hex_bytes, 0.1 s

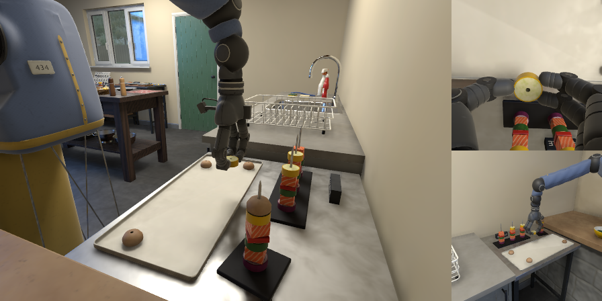R 13 237 561, 0 100 1, 38 -1 93, 31, tips 0 -28 158, 15 25 160, -15 26 160. Camera 340, 0 34 94, 100 -1 0

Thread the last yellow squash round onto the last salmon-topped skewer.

7568DB7908008007FFE4E800800800800800800800800800
